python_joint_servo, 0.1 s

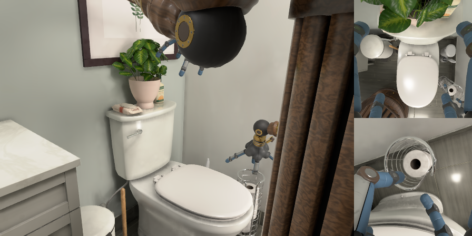R joints 54 45 -96 81 -154 69 65, 746 -326 484, 33 -16 -93, -84 41 -37, 50, tips 0 -35 178, 146 0 157, 0 35 179, -146 0 157. L joints 20 110 -98 84 85 -93 -125, 816 97 1038, 31 34 -89, 95 -17 26, 195, tips 0 109 179, 110 0 179, 0 -109 179, -110 0 179. Torso joints 195. Camera -375 420 1167, 92 -24 -31, -25 -97 2
right.servo_j([0.948, 0.793, -1.674, 1.405, -2.682, 1.199, 1.130])
right.gripper.move(0.050)
right.move_thumb(0.000, -0.035, 0.178)
right.move_index(0.146, 0.000, 0.157)
right.move_middle(0.000, 0.035, 0.179)
right.move_ring(-0.146, 0.000, 0.157)
left.servo_j([0.347, 1.917, -1.716, 1.461, 1.483, -1.628, -2.184])
left.gripper.move(0.195)
left.move_thumb(0.000, 0.109, 0.179)
left.move_index(0.110, 0.000, 0.179)
left.move_middle(0.000, -0.109, 0.179)
left.move_ring(-0.110, 0.000, 0.179)
torso.move(0.195)

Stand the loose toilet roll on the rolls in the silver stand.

right.servo_j([0.961, 0.798, -1.678, 1.441, -2.676, 1.229, 1.133])
left.move_thumb(0.000, 0.109, 0.180)
left.move_index(0.110, 0.000, 0.178)
left.move_ring(-0.109, 0.000, 0.179)
